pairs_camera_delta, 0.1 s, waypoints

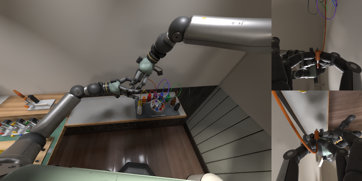R -5 -59 527, -54 59 60, -1 71 -70, 2, tips 0 -10 145, 23 49 147, 0 9 146, -23 41 146. L -5 -39 544, 99 -14 8, -16 -74 65, 8, tips 0 16 129, 23 -87 141, 0 -10 130, -23 -78 145. Base. Camera 1512, 0 -69 -72

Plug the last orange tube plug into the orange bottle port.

R: position x=+0 y=+0 z=+0 rotation rx=-0.3 ry=-0.6 rz=+0.6 grip=-2 thumb thumb_x=+0 thumb_y=+6 thumb_z=-2 index index_x=+0 index_y=+0 index_z=+0 middle middle_x=+0 middle_y=-10 middle_z=-5 ring ring_x=+0 ring_y=+0 ring_z=+0 | L: position x=+0 y=+0 z=+0 grip=+4 thumb thumb_x=+0 thumb_y=+3 thumb_z=-1 index index_x=+0 index_y=+0 index_z=+0 middle middle_x=+0 middle_y=-3 middle_z=-1 ring ring_x=+0 ring_y=-2 ring_z=-1 | base forward=+0 left=+1 turn_left=+0.0
